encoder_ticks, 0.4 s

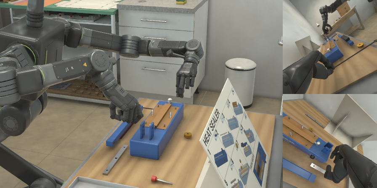R joints 127 71 -111 127 71 -73 69, 460 -282 126, -8 6 -99, 98 -16 -9, 12, tips 17 27 106, 18 66 107, 7 43 74, -10 40 66, -21 39 59. L joints 81 26 -57 49 120 -87 -82, 603 119 69, -6 -37 -93, 14 91 -38, 0, tips 13 -42 124, 24 -48 125, 6 -53 125, -10 -42 60, -22 -41 54. Torso joints 174. Base. Camera 735 -1506 753, -16 91 -39, 98 17 -1
3494,2851,783,3489,2859,1218,2834,12,17,27,106,18,66,107,7,43,74,-10,40,66,-21,39,59,2966,2345,1395,2601,3412,1061,1118,0,13,-42,124,24,-48,125,6,-53,125,-10,-42,60,-22,-41,54,174,0,0,2048

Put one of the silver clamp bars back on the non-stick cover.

3457,2905,760,3506,2810,1235,2805,12,17,27,106,18,66,108,7,43,73,-10,40,66,-21,39,59,2966,2344,1395,2600,3412,1060,1118,0,14,-46,123,24,-49,125,6,-52,124,-10,-41,59,-21,-41,54,174,0,0,2048
